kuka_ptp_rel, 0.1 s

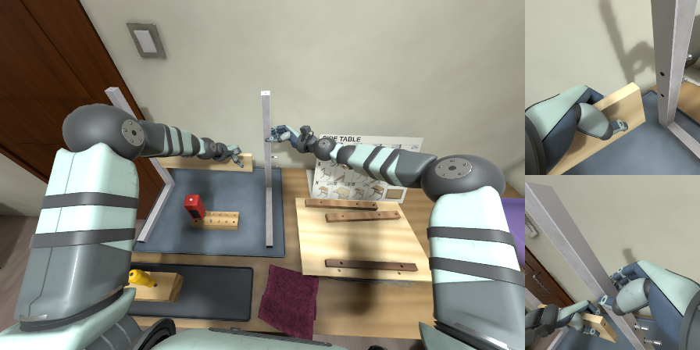R joints 110 20 40 76 -28 -3 18, 669 50 318, -5 96 -26, 100 6 1, 19, tips 12 23 104, 18 54 105, 2 55 105, -10 55 102. L joints 125 10 4 84 -17 -2 9, 664 154 183, 2 -46 -89, -100 -4 0, 9, tips 12 -22 105, 18 -44 105, 3 -44 105, -11 -44 102. Torso joints 707. Base. Head 6 48. Camera 160 26 698, 65 6 -76, 10 -100 1

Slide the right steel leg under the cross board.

R: PTP_REL {A1 0.09, A2 -0.64, A3 0.25, A4 0.21, A5 0.40, A6 0.71, A7 0.16}
R: GRIP(4.5)
L: GRIP(0.0)
